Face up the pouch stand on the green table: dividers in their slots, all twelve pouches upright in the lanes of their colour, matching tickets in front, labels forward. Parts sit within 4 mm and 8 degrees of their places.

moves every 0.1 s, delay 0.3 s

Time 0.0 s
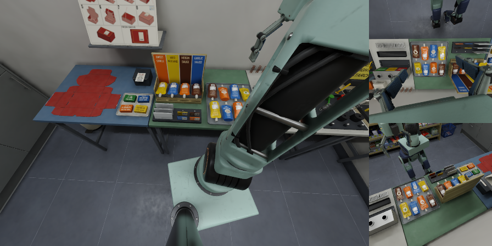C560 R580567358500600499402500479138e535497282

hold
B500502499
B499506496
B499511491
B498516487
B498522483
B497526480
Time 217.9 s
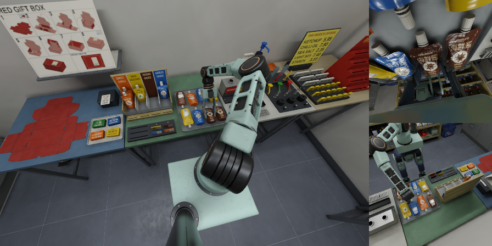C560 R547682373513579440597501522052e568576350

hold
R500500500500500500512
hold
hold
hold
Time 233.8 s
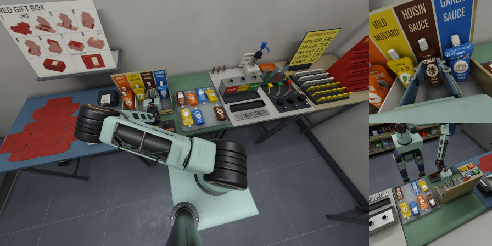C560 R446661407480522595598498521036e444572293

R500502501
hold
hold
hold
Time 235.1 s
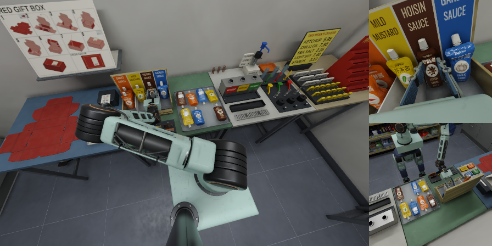C560 R445661408480522595598498521036e444573294

R500500500500500500504
hold
hold
hold
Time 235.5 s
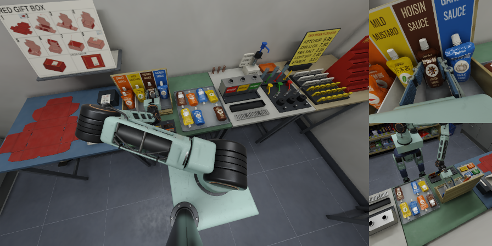C560 R445661408479522595598498521046e444573294

hold
hold
R500500500500500500503
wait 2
R499500501500500500497
hold
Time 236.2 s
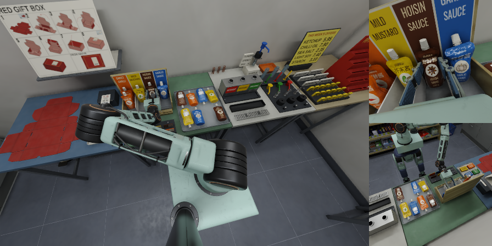C560 R445661408479522595598498521048e444573294

R500501500500501500490
R500501500500500500504
R500500500500500500507
hold
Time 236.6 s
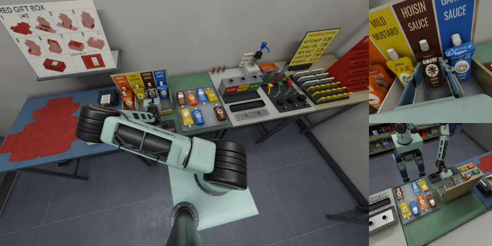C560 R445661408479522595598498521048e444573294

hold
R500500500500500500497
hold
hold
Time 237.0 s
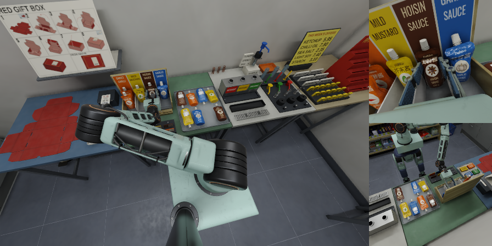C560 R445661408480522595598498521050e444573294

hold
hold
R500500501500500500505
hold
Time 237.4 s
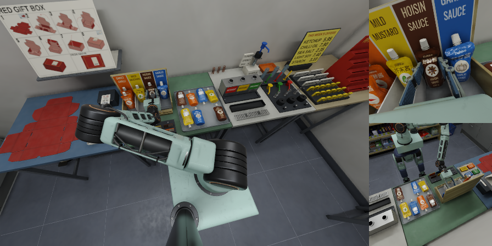C560 R445661408480522595598498521048e444573294

hold
R500501500
R500501500500500500503
hold
R500500500500500500503
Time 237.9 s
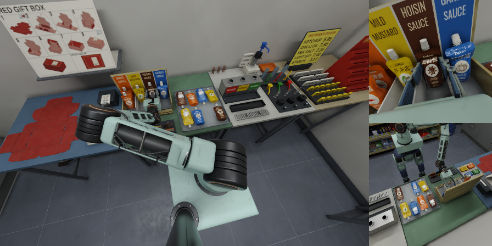C560 R445661408480522595598498521053e444573294

R500501500
R500501500500500500504
hold
R500500500500500500505
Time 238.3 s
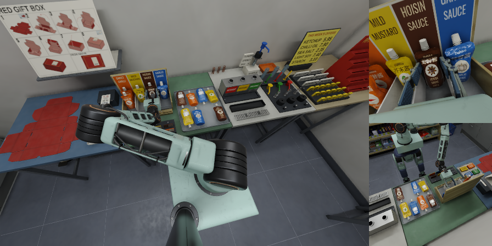C560 R445662408480522596598498521059e444574294

R499500500
hold
hold
R500500500500500500503
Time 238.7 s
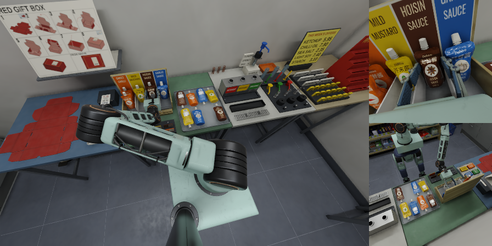C560 R445662408480522596598498521068e444574294

hold
hold
hold
hold
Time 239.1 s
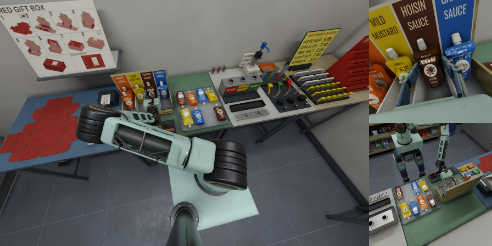C560 R445662408480522596598498521071e444574294

hold
hold
hold
hold
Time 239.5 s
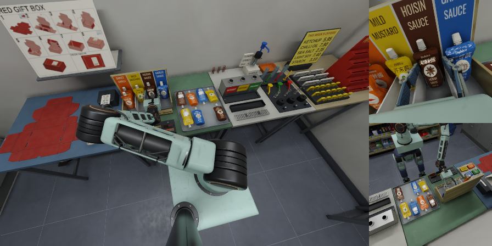C560 R445662408480522596598498521071e444574294

hold
hold
hold
hold
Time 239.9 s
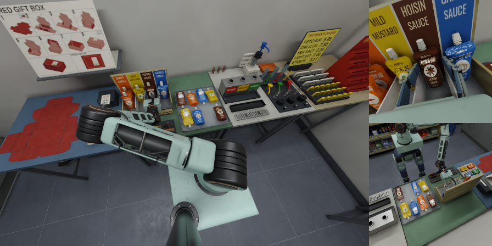C560 R445662408480522596598498521071e444574294

hold
hold
hold
hold
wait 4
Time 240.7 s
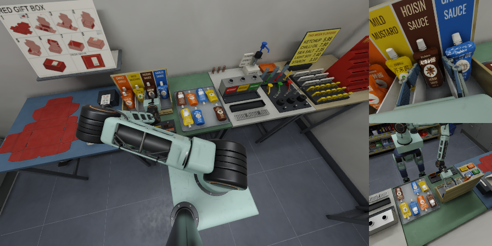C560 R445662408480522596598498521071e444574294

hold
hold
hold
hold
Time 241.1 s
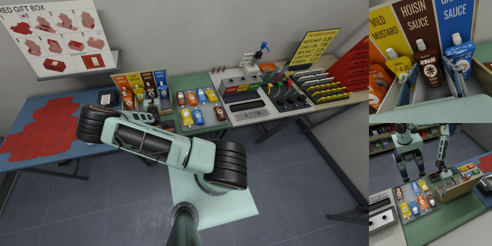C560 R445662408480522596598498521071e444574294

hold
hold
hold
hold
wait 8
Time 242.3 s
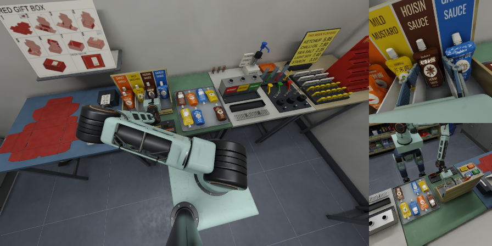C560 R445662408480522596598498521071e444574294

hold
hold
hold
hold
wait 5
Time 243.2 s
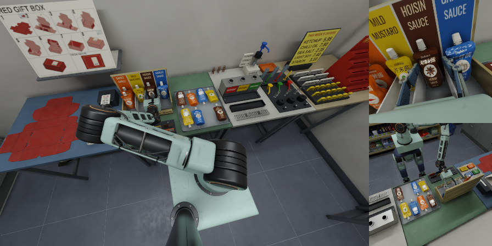C560 R445662408480522596598498521071e444574294

hold
hold
hold
hold
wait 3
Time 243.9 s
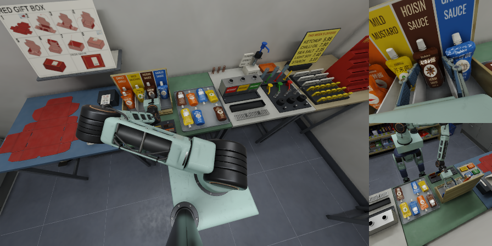C560 R445662408480522596598498521071e444574294

R501500500
R502500500
R503500501
R503501501
R502502501
R501502500
hold
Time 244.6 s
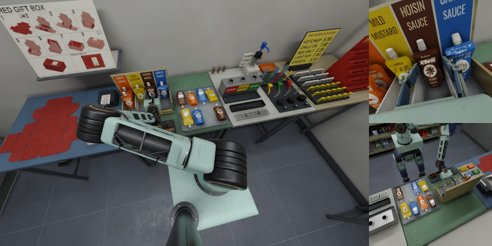C560 R446662408480522596598498521071e444574294

hold
hold
hold
hold
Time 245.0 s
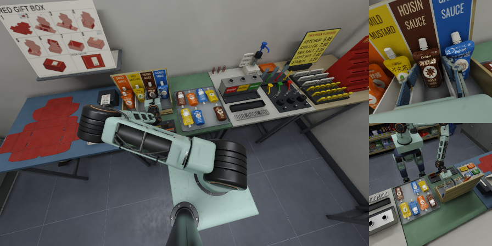C560 R446662408480522596598498521071e444575294

hold
hold
hold
hold
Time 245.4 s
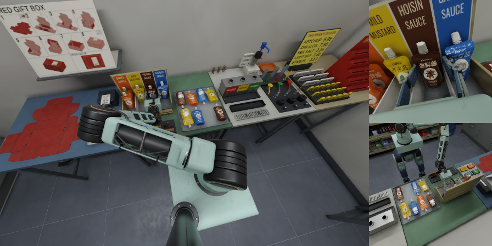C560 R446662408480522596598498521071e444575294

hold
R499500500
R498500499
R498499497
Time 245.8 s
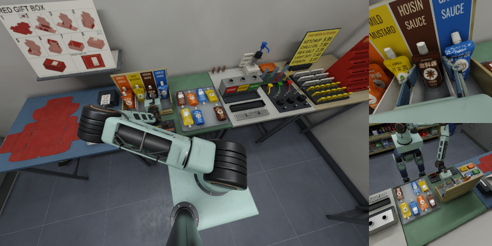C560 R446662408480522596598498521071e444575294

R499499495
R501498490e500494497
R503498485
R504497480
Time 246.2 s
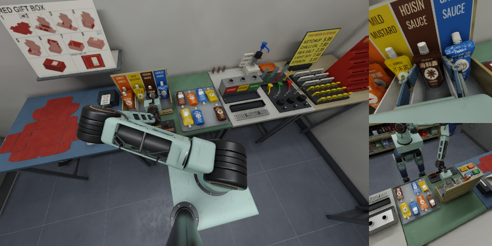C560 R446662408480522596598498521071e444574294

R505497477498500500485
R504497481490500498500
R502498486482500496461
R501499491474500495500e521441506
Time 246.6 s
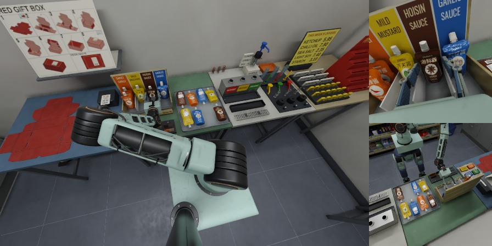C560 R447661401480522595598498521071e443572290

R500502494469500494463e531438516
R501508498470500493500e534450527
R501515502473500494482e532469537
R500521505476500494500e532482545
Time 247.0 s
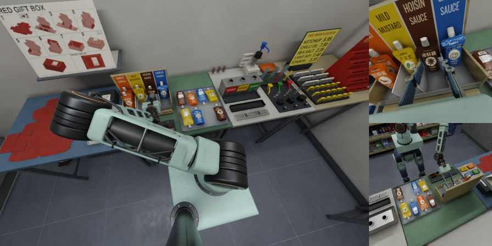C560 R448661394481546587598499522040e448554289

R499524506480500495500
R499521505486500498500
R499517504492499499500
R499513503
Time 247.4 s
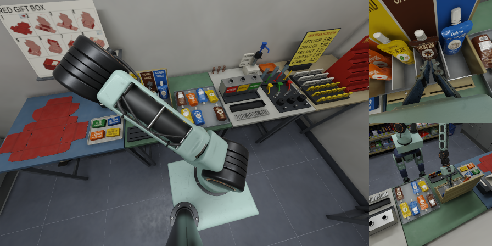C560 R448667395488578561598499521007e462538304

R499508502499500500500
R500504501
hold
hold
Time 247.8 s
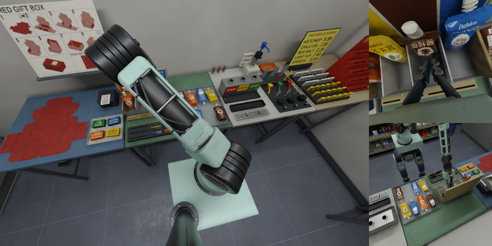C560 R447675396490586549598499522007e467540315

hold
R499500502
R499501504
R499501505
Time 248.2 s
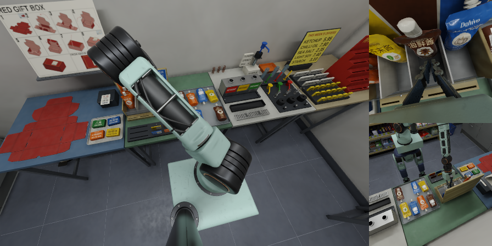C560 R447676397490587549598499522007e467541316

R498500505
R499499504
R499500503
R499500503
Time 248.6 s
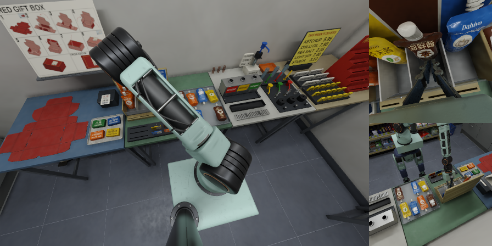C560 R447676398490587549598499522007e467542317

R500500503
R500500502
hold
hold
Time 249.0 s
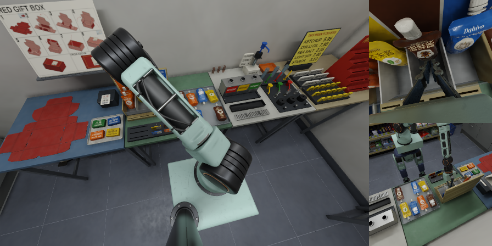C560 R446676400490587549598499522007e467542318

hold
hold
R501499498
R501496495
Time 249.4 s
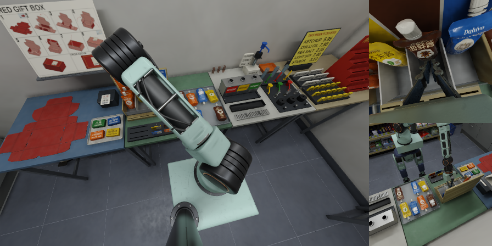C560 R446676400490587549598499522007e468543318

R502488491
R502480489
R502469490
R502461492
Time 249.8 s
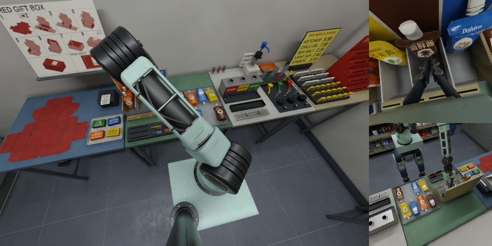C560 R447675398490587549598499522007e468542317

R501456496
R500458499
R500467501
R500479501
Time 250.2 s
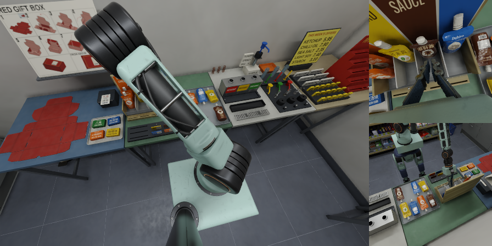C560 R448660395490586549598499522007e471531311

R500488501
R500495500
R500498500
hold
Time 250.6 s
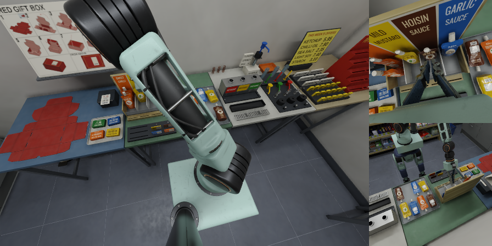C560 R447647395490587549598499522007e478522306

hold
hold
R499500503
R498500507
R498499509
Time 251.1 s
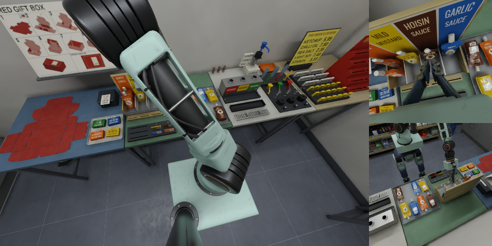C560 R448646395490587549598499522007e478521305

R499499509
R498499508
R498499507
R499498507
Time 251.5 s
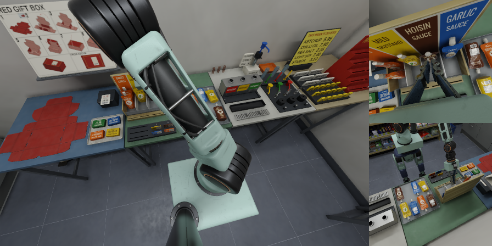C560 R447646398490587549598499522007e478522307

R499499507
R499500506
R498500507
R498499506
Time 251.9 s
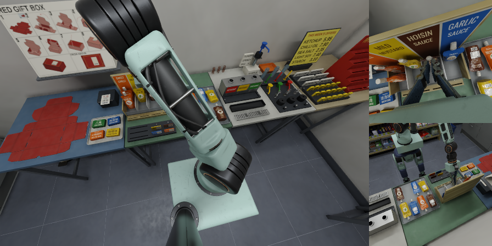C560 R446645401490587549598499522007e479523309

R499499506
R499499505
R499500504
hold
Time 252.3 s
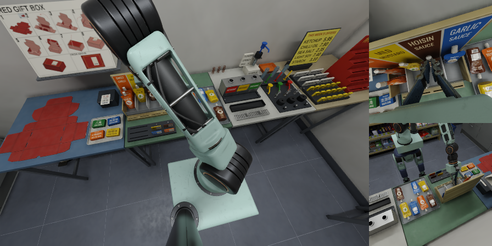C560 R445645404490587549598499522007e479524311

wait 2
R500500501
R500501502
R501501500
R501501498
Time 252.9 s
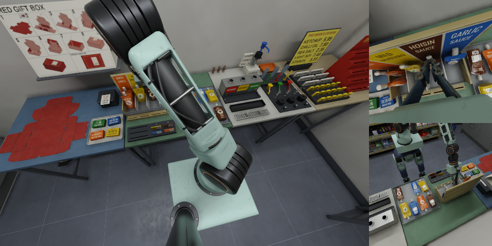C560 R445645405490587549598499522007e479525312

R501500495
R501500493
R502500492
R502499492
